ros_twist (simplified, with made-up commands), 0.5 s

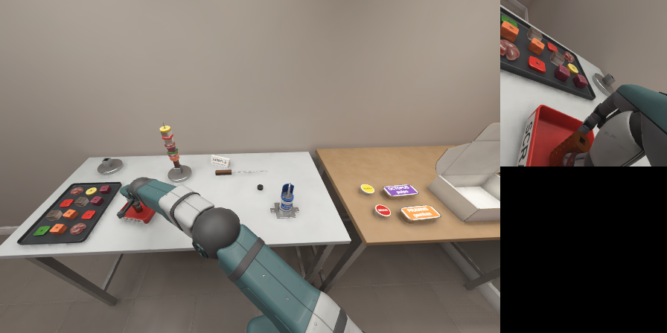R 449 715 856, 10 18 -98, 49 85 21, 15, tips 15 26 124, 15 68 125, 7 45 63. Base. Camera 24 184 1474, 76 9 -65, 12 -99 0

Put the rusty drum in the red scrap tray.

twist: {linear: {x: 0.000, y: -0.001, z: -0.009}, angular: {x: 0.00, y: 0.00, z: 0.00}}
gripper: {position: 0.000}
thumb: {thumb_x: 0.000, thumb_y: 0.000, thumb_z: 0.000}
index: {index_x: 0.000, index_y: 0.000, index_z: 0.000}
middle: {middle_x: 0.000, middle_y: 0.000, middle_z: 0.000}
cmd_vel: {linear: {x: 0.000, y: 0.000}, angular: {z: 0.000}}
